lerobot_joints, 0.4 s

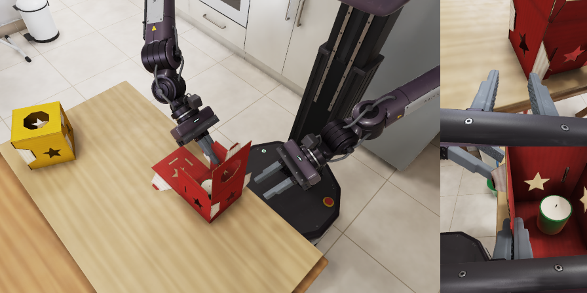R joints 51 42 -99 82 -20 24 34, 422 -31 838, -1 82 -57, 100 1 1, 1. L joints -34 14 -19 104 3 -7 1, 390 103 829, 81 -29 -50, -34 -94 0, 36. Torso joints 845. Base. Camera 763 289 1495, -45 -41 -79, -72 70 5
{"right_j1.pos": 51.3, "right_j2.pos": 41.7, "right_j3.pos": -98.9, "right_j4.pos": 81.9, "right_j5.pos": -20.0, "right_j6.pos": 24.1, "right_j7.pos": 33.5, "right_grip.pos": 1, "left_j1.pos": -34.5, "left_j2.pos": 13.6, "left_j3.pos": -19.0, "left_j4.pos": 103.9, "left_j5.pos": 2.9, "left_j6.pos": -7.3, "left_j7.pos": 1.0, "left_grip.pos": 33, "t1.pos": 844.9, "forward.pos": 0.0, "left.pos": 0.0, "turn_left.pos": 0.0}

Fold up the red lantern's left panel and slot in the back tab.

{"right_j1.pos": 51.2, "right_j2.pos": 41.6, "right_j3.pos": -98.9, "right_j4.pos": 81.8, "right_j5.pos": -19.9, "right_j6.pos": 24.3, "right_j7.pos": 33.5, "right_grip.pos": 0, "left_j1.pos": -33.0, "left_j2.pos": 11.6, "left_j3.pos": -20.7, "left_j4.pos": 102.8, "left_j5.pos": 4.2, "left_j6.pos": -8.1, "left_j7.pos": -0.7, "left_grip.pos": 33, "t1.pos": 844.9, "forward.pos": 0.0, "left.pos": 0.0, "turn_left.pos": 0.0}
